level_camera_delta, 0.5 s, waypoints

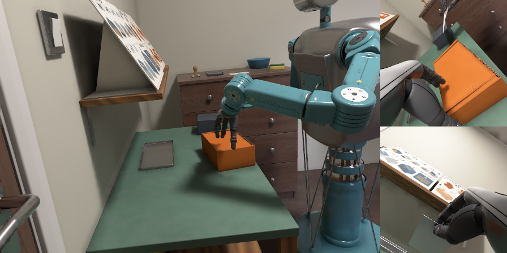R 177 293 1287, -87 41 -26, -42 -91 0, 0, tips 16 40 123, 21 51 125, 4 51 125. L 91 334 934, -9 99 5, 28 7 -96, 90, tips 15 7 124, 21 -96 127, 4 -100 126. Base. Camera 1205, -3 28 96, 100 9 0

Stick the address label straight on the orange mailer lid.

R481495374500487500500t501509497i499495498m500496498 L500500500500500500501t500500500i500496498m500499500 B500500500
